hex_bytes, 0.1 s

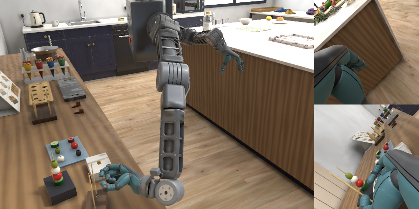R -201 540 654, -97 5 -26, -26 -1 97, 13, tips 17 27 107, 17 67 108, 6 43 74, -10 40 66. L 397 463 1452, 0 100 0, -99 0 -17, 96, tips 15 12 123, 21 -106 124, 4 -106 125, -13 -107 122. Base. Camera 632, -2 41 91, 100 4 0

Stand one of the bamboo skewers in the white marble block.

805802847800800800DD5800800800800800800800800800800800800800800800800800800000800800800800800800800800800800800800800800800
